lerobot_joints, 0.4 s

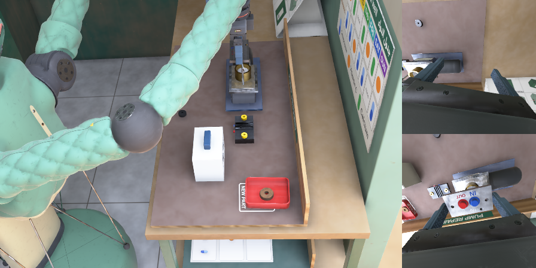R joints 110 -14 -84 66 -72 98 -114, 668 411 218, 0 0 -100, -26 97 0, 99. L joints 16 113 -1 111 117 -96 19, 533 620 237, 0 0 -100, 0 100 0, 110. Torso joints 473. Camera 1005 -724 1125, -27 62 -73, 95 31 -9
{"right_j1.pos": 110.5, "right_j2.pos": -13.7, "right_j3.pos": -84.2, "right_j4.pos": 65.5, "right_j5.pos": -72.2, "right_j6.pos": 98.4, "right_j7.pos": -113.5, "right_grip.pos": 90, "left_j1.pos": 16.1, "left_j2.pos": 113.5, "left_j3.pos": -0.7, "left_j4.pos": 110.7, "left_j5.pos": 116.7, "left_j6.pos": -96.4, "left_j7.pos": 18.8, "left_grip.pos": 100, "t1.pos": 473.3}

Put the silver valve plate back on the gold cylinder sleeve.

{"right_j1.pos": 110.1, "right_j2.pos": -15.1, "right_j3.pos": -84.7, "right_j4.pos": 63.3, "right_j5.pos": -72.9, "right_j6.pos": 98.0, "right_j7.pos": -114.5, "right_grip.pos": 81, "left_j1.pos": 16.1, "left_j2.pos": 113.5, "left_j3.pos": -0.6, "left_j4.pos": 110.8, "left_j5.pos": 116.7, "left_j6.pos": -96.4, "left_j7.pos": 18.9, "left_grip.pos": 100, "t1.pos": 473.3}
